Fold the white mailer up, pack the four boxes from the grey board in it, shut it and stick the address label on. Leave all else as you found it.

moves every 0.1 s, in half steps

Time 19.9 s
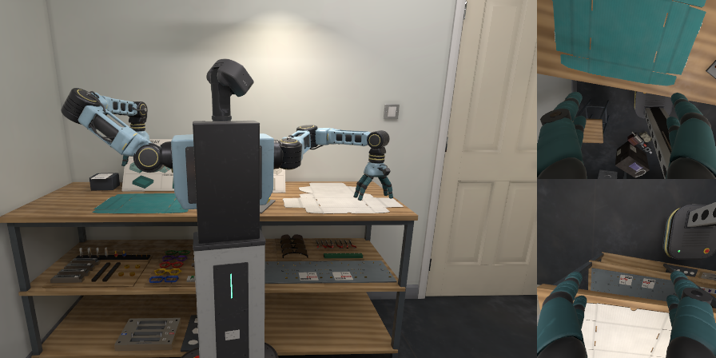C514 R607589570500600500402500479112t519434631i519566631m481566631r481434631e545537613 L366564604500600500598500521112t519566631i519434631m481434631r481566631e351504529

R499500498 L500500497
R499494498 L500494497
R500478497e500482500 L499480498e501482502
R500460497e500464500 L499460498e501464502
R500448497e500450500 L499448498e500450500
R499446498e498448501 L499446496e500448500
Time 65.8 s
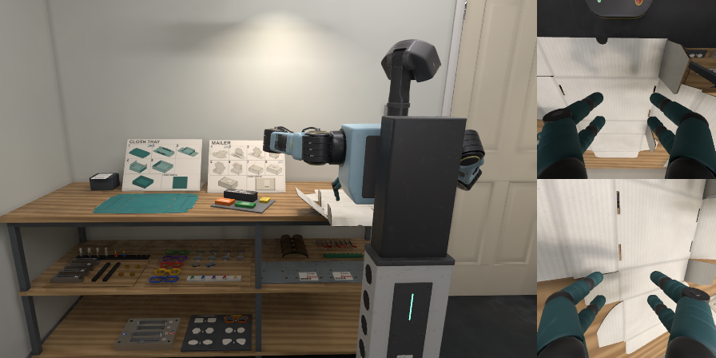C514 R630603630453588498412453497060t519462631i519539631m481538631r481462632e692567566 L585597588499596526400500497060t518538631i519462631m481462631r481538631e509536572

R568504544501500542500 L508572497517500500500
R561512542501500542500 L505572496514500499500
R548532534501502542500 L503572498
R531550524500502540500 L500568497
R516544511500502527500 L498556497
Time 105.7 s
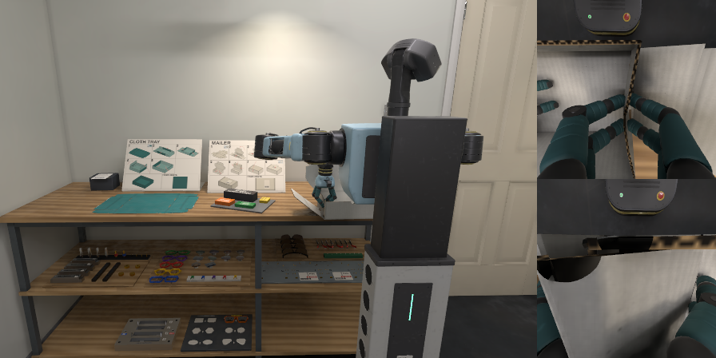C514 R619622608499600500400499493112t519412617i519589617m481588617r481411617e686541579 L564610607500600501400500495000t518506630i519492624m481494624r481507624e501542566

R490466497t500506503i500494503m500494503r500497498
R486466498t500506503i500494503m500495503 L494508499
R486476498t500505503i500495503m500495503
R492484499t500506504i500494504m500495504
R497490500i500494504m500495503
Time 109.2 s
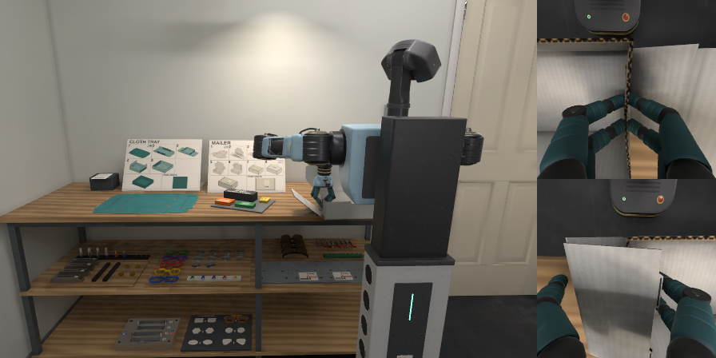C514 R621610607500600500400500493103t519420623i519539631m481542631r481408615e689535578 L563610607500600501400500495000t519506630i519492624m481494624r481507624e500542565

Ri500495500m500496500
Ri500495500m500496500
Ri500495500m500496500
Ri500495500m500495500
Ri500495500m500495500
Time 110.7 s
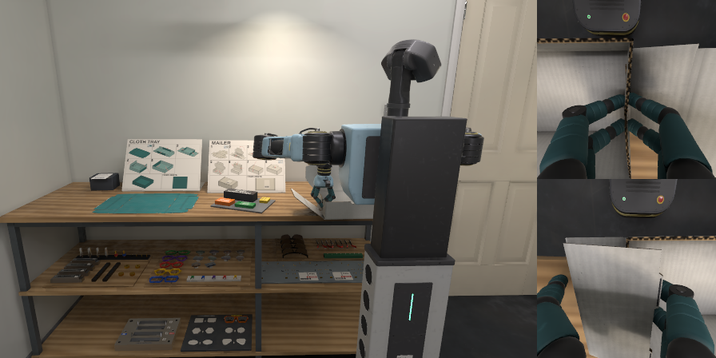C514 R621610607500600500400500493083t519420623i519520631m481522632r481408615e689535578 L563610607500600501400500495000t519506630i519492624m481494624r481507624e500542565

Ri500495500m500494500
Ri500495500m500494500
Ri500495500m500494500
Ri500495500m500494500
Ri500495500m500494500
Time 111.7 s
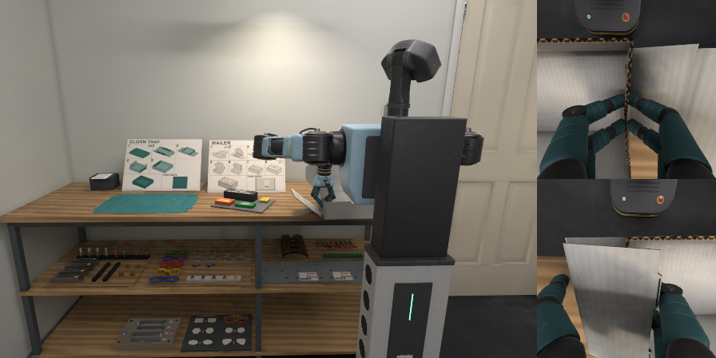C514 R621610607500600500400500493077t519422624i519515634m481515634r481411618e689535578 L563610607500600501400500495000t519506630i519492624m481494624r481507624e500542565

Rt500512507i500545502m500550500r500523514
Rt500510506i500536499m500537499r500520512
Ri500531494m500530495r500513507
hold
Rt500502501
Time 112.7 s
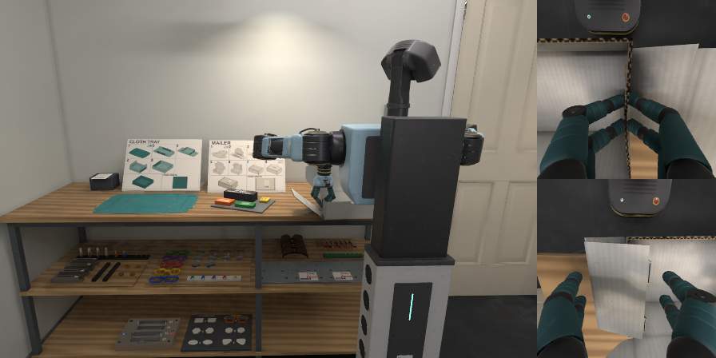C514 R622599607495600501400495493104t519434631i519554631m481555631r481433631e692532576 L563610607500600501400500495000t519506630i519492624m481494624r481507624e500542565

R533422498497500532500i500489500m500489500
R540448500496500538500i500489500m500488500
R541472502497500542500i500489500m500488500
R540488503495500544500t500507502m500492500r500511503
R536498501496500545500t500522504i500474497m500474497r500534505
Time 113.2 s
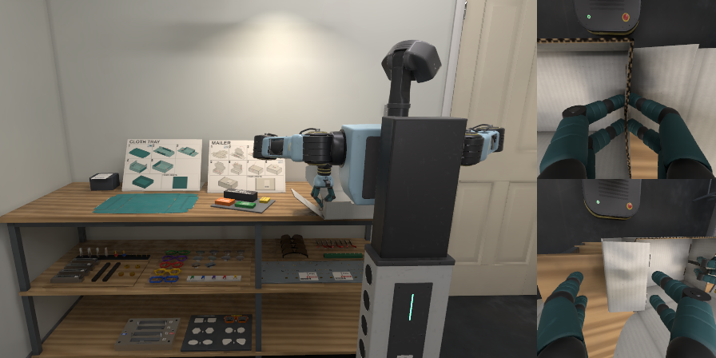C514 R630590607465594497407465493086t519438632i519540631m481540631r481438633e708532564 L563610607500600501400500495000t519506630i519492624m481494624r481507624e500542565

R531506502498500544500t500509500i500497500m500497500r500510500
R526512501498502544500t500506498r500504497
R518518501497500542500t500501497r500497496
R513524500497500542500t500506498r500503497
R510530500500500543500t500509499r500508499e514522472
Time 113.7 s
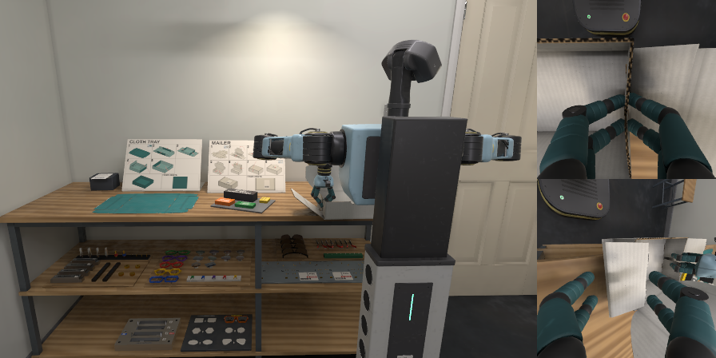C514 R634593608436576495424436495069t519452631i519537631m481537631r481452631e717539552 L564610607500600501400500495000t519506630i519492624m481494624r481507624e500542565

R508534501500502543500t500511500r500510500
R506536501498502544500t500506500i500491499m500491499r500509500
R489532498499502536500t500518498i500472493m500472493r500528496
R458520497t500501500i500499500m500499500r500501500
R439508496t500501500i500508501m500509501r500499500
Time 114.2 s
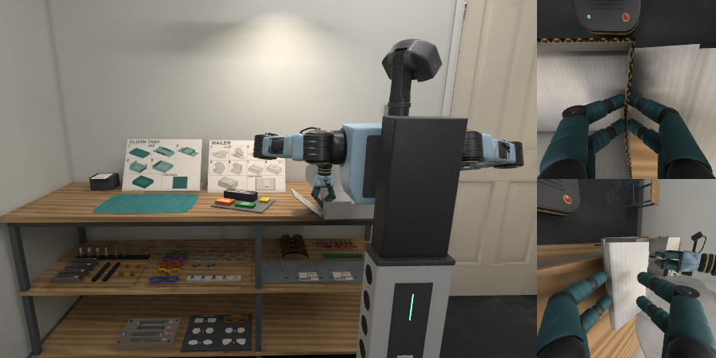C514 R633599608418558495442418496038t519467630i519522629m481521629r481471630e718545550 L564610607500600501400500495000t519506630i519493624m481494624r481507624e500541565

R439500496500500497500t500495501r500490501
R449498496500500493500r500494500
R455496496501500492500i500504500m500504500
R463498498500500487500
R472502496500500477500r500501500
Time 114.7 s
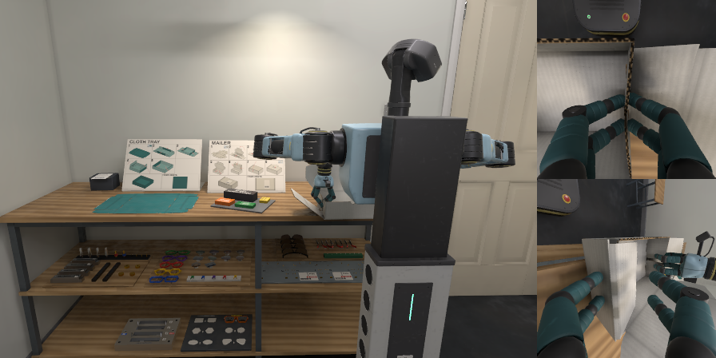C514 R621599607422563495437422496059t519462631i519537631m481538631r481460631e714545555 L564610607500600501400500495000t519506630i519493624m481494624r481507624e500541566

R482504499500500467500e481468534
R483506498502500463500e478466537
R484506499504500462500t500500499
R486506498503500460500
R486504498501500462500
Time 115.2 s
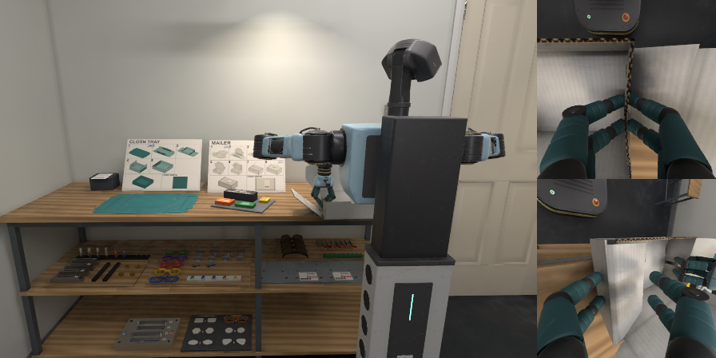C514 R618601607443582496418443494060t519461631i519538631m481538631r481461631e709539562 L564610607500600501400500495000t519506630i519492624m481494624r481507624e500541566

R486506498501500462500r500501500
R487508500503500460500
R487512500503500458500
R487516500504500455500
R487518500502500453500t500501501e432474549
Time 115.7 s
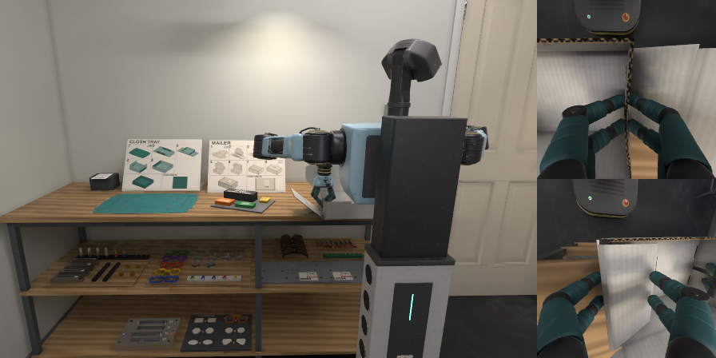C514 R617604607472596498404472493060t519461630i519538631m481538631r481461631e699533572 L564610607500600501400500495000t519506630i519492624m481494624r481507624e500541566

R489518498502500453500r500502500e423472548
R489518498502500453500
R490516497503500460500
R494508499t500501500
R497502500500500490500
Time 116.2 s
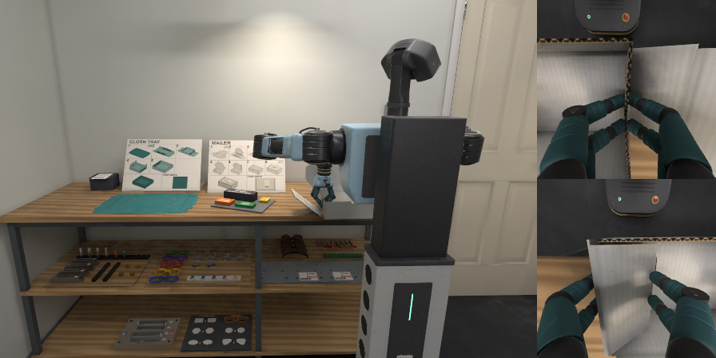C514 R615607607499600500400499493060t519462631i519538631m481538631r481462631e684529580 L563610607500600501400500495000t519506630i519492624m481494624r481507624e500541566

hold
Rt500501500
R499500498
R499502498i500495500m500495500r500501500
R502502499r500500499
R507504500r500500499
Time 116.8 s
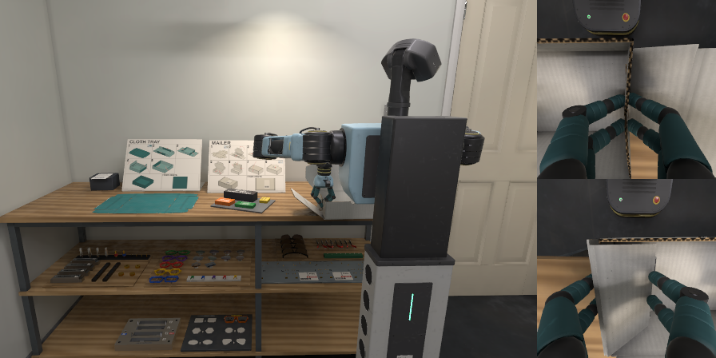C514 R616607607500600500400500493057t519462631i519536631m481536631r481462631e683529580 L563610607500600501400500495000t519506630i519492624m481494624r481507624e500541565

R510506500i500495500m500495500r500501500
R510506500t500499500i500500499m500495500r500500501
R510504500t500506499i500491499m500491499r500510500
R510504500
R511506502t500507499i500491499m500492498r500510499
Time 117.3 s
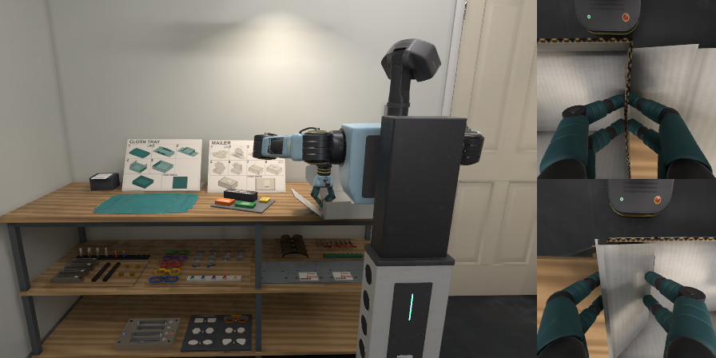C514 R618608607500600500400500493047t519466631i519530631m481530631r481468631e685529579 L563610607500600501400500495000t519506630i519492624m481494624r481507624e500541565

R510506503t500506500i500491499m500491499r500508499
R510504503t500506500i500491499m500491499r500507499
R508504501t500506500i500492499m500492499r500506499
R510504500t500505499i500492498m500493498r500506499
R510504500t500505499i500493498m500493498r500505499
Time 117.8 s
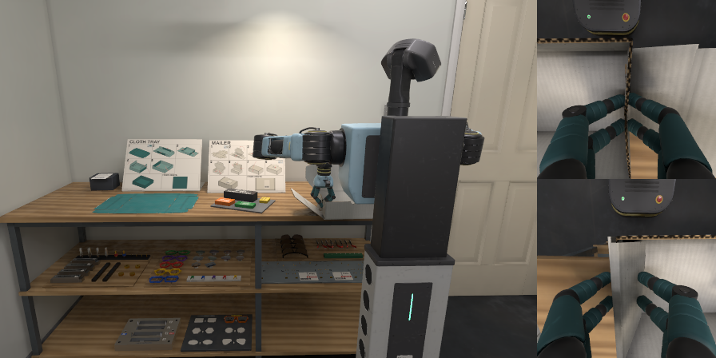C514 R619610607500600500400500493032t519474630i519522630m481522630r481477630e686530579 L563610607500600501400500495000t519506630i519492624m481494624r481507624e500541565

R510504500t500505500i500493499m500493499r500505500
R508504501t500504500i500493499m500493499r500505499
Rt500505500i500492499m500492499r500506499
R503500500t500506499i500491498m500491498r500507498
Rt500506498i500490497m500490497r500508498
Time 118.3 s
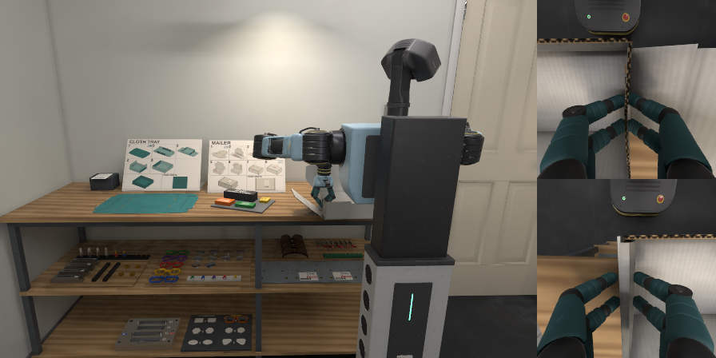C514 R621610608500600500400500493017t519482630i519515629m481515629r481485628e687530579 L563610607500600501400500495000t519506630i519492624m481494624r481507624e500541565

Rt500507498i500488496m500488496r500508498
Rt500506499i500487496m500488496r500509498
Rt500505499i500487495m500487495r500510497
Rt500505499i500487495m500487495r500511496
Rt500505498i500486494m500486494r500512495
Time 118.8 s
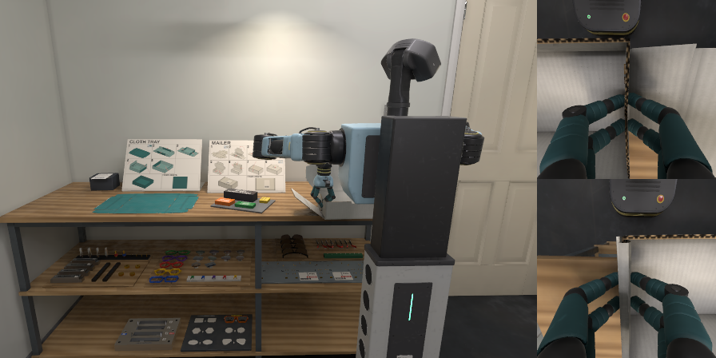C514 R621610608500600500400500493007t519487629i519511629m481511629r481488628e687530579 L563610607500600501400500495000t519506630i519492624m481494624r481507624e500541565

Rt500506498i500486494m500486494r500513495
Rt500509497i500484493m500484493r500516493
Ri500483492m500483492r500517492
Rt500510496i500482491m500482492r500518492
Rt500510495i500481490m500481490r500519491
Rt500509496i500482491m500482491r500517492
Rt500493502i500500501m500500501r500500501
Rt500465507i500537507m500537507r500463507
Rt500434497i500571494m500571494r500437498
